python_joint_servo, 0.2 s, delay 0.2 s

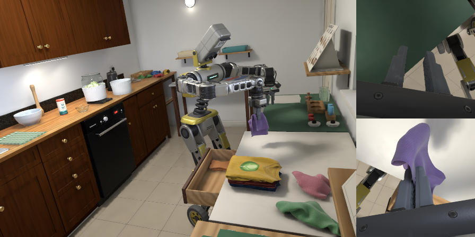R joints 89 23 -91 89 89 -89 1, 465 -62 962, 0 0 -100, 91 -41 0, 3. L joints 66 61 -65 120 81 -99 19, 378 248 953, 0 0 -100, -59 -81 0, 24. Torso joints 427. Base. Camera 1244 -1373 1501, -71 63 -31, 69 71 -14
right.servo_j([1.558, 0.397, -1.587, 1.562, 1.558, -1.548, 0.014])
right.gripper.move(0.003)
left.servo_j([1.145, 1.057, -1.138, 2.087, 1.420, -1.722, 0.340])
left.gripper.move(0.024)
torso.move(0.427)
base.move(0.000, 0.000, 0.000)

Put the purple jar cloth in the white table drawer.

right.servo_j([1.558, 0.391, -1.587, 1.557, 1.558, -1.549, 0.017])
right.gripper.move(0.000)
left.servo_j([1.143, 1.064, -1.136, 2.090, 1.421, -1.721, 0.345])
base.move(0.000, 0.000, -0.040)
